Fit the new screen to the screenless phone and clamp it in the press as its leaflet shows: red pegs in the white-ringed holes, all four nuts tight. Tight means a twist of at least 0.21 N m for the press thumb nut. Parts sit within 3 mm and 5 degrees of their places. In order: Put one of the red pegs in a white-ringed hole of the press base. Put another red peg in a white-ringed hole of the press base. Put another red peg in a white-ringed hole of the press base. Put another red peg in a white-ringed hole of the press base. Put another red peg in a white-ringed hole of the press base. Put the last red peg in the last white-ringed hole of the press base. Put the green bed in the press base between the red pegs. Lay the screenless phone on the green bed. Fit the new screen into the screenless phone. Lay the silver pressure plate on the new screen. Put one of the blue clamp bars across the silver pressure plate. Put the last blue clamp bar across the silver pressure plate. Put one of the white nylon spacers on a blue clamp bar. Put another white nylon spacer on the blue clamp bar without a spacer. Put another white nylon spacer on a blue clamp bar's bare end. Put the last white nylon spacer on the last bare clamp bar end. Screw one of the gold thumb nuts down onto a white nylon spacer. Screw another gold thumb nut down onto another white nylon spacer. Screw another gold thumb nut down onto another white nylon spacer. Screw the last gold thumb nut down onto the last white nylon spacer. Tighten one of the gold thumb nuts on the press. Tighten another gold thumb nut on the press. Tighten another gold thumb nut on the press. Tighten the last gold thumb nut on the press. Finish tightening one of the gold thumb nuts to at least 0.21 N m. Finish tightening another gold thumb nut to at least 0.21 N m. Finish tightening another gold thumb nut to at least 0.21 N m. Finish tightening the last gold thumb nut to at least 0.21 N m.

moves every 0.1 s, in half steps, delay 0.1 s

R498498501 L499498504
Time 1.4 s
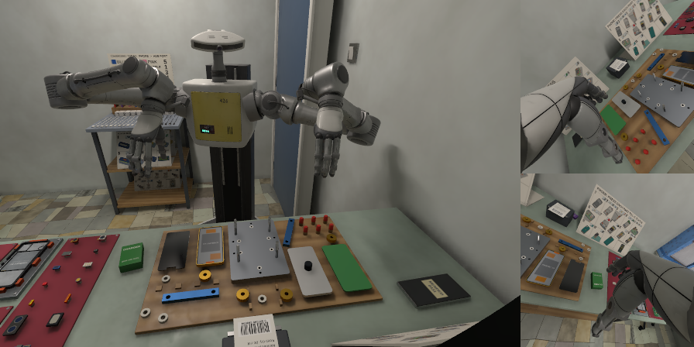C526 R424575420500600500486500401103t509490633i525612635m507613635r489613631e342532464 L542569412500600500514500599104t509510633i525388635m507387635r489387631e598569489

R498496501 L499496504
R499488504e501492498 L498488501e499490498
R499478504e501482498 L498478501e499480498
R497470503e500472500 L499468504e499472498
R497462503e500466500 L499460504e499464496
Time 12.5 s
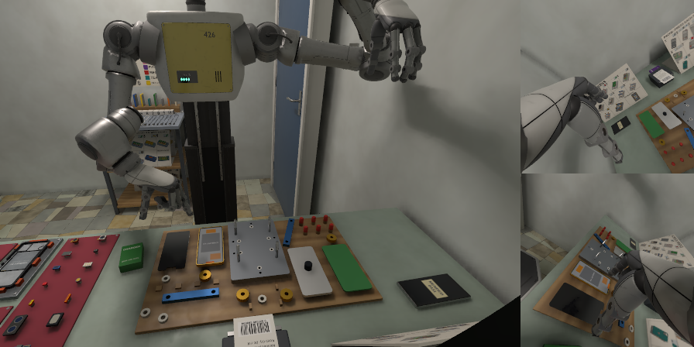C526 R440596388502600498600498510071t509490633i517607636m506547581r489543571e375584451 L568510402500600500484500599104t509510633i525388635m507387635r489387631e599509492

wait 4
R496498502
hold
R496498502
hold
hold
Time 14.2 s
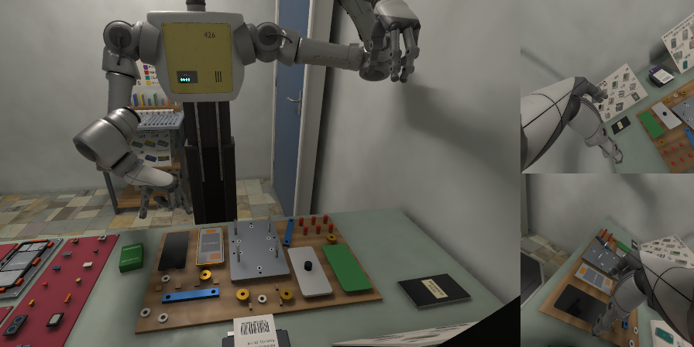C526 R439596390502600500599498510071t509490633i517607636m506547581r489543571e374584451 L568510402500600500484500599104t509510633i526388635m507387635r488455592e599509492

Lr501501493
Lr500499495
L496502502501502498500
L497514501504508498500
L497532501508518498500e493524488
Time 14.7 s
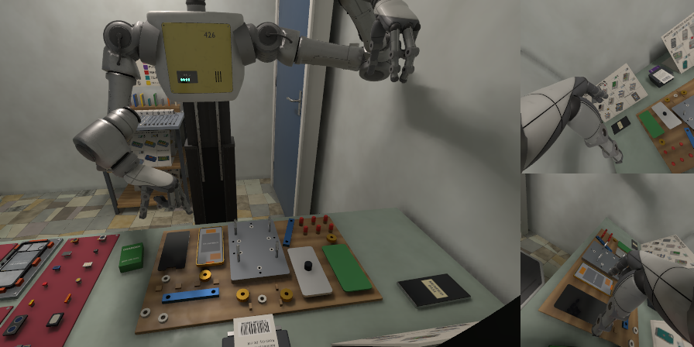C526 R439596390502600500599498510071t509490633i517607636m506547581r489543571e374584451 L568510402500600501484500599104t509510633i526388635m507387635r489457571e599509492

L499552502514528497500e492540490
L496572502518538495500e489548488
L492586502520548494500e485556486
L486600503519556496500e479564484
L482612505519564500500e474574486
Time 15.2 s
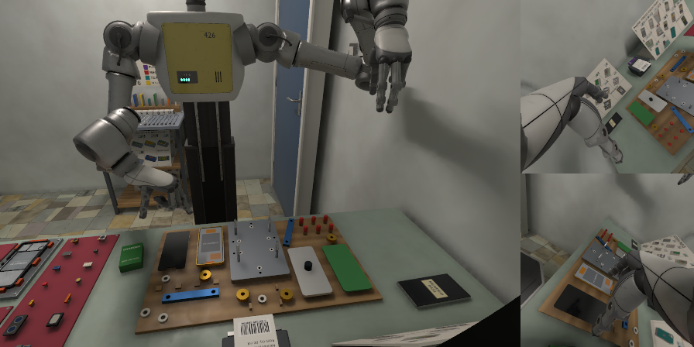C526 R439596390502600500599498510071t509490633i517607636m506547581r489543571e374584451 L568526403506599513513486598104t509510633i526388635m507387635r489456571e597520490

L474620507517572504500e467580484
L466624512513576506500e462582485
L458626514506578509500e457582489
L451624514501578513500e455580493
L443618516498578518500e452574493
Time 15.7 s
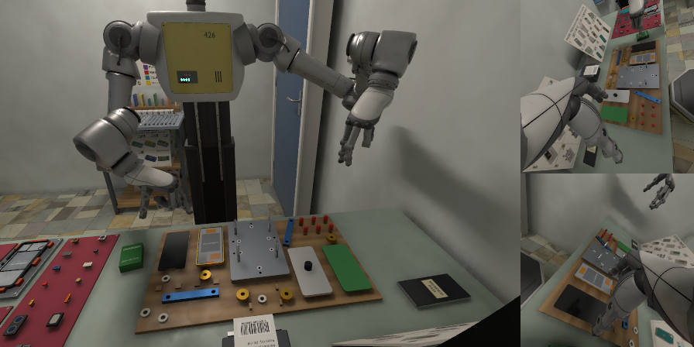C526 R439596390502600500599498510071t509490633i517607636m506547581r489543571e374584451 L562559405514597519571477567104t509510633i526388635m507387635r489456571e588541487

L440608516494572520500e451568495
L437596517490564522500e452562498
L439584518489556521500e455554500
L443568516487546520500e461544499
L452552512489536517500e468534498
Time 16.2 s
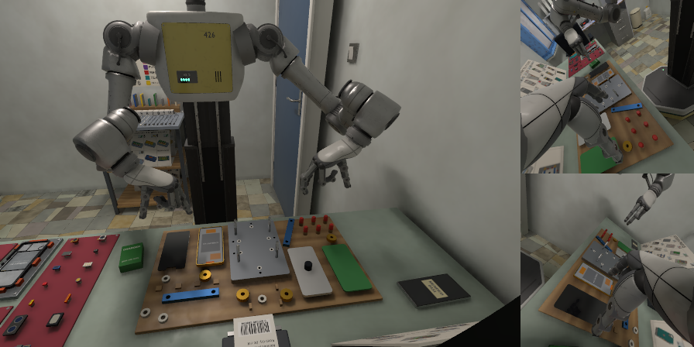C526 R439596390502600500599498510071t509490633i517607636m506547581r489543571e374584451 L546587408504600507599495512104t509510633i526388635m507387635r489456571e575558487

L463536510491526513500e476524497
L477520507495516508500
L491508504
L496500502
L499498502500500500500
